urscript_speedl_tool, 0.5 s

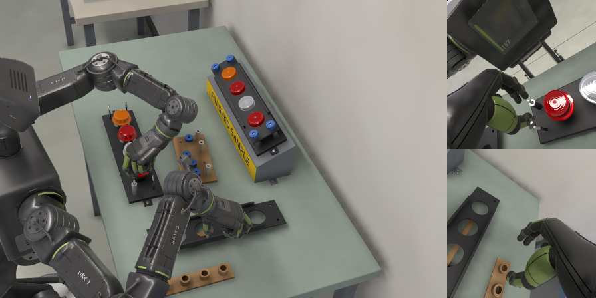R 56 1126 871, -1 100 -1, 98 1 19, 57, tips 15 10 124, 24 83 125, 6 83 125, -10 40 66, -21 39 60. L -169 1162 1104, -4 100 -2, 90 4 44, 24, tips 14 -27 124, 24 -67 126, 6 -66 126, -10 -42 62, -21 -39 56. Base. Camera 1261, 3 70 72, 100 -5 0

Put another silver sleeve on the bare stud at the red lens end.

speedl(in_tool([0.001, 0.001, 0.000, 0.00, 0.00, 0.00]), a=5) # right
rq_move(101) # right
set_thumb([0.000, 0.000, 0.000]) # right
set_index([0.000, 0.000, 0.000]) # right
set_middle([0.000, 0.000, 0.000]) # right
set_ring([0.000, 0.000, 0.000]) # right
set_little([0.000, 0.000, 0.000]) # right
speedl(in_tool([-0.008, 0.095, -0.002, -0.02, -0.01, -0.68]), a=5) # left
rq_move(189) # left
set_thumb([0.000, 0.000, 0.000]) # left
set_index([0.000, 0.000, 0.000]) # left
set_middle([0.000, 0.000, 0.000]) # left
set_ring([0.000, 0.003, 0.003]) # left
set_little([-0.001, -0.001, 0.002]) # left
set_base([0.000, 0.000, 0.000])
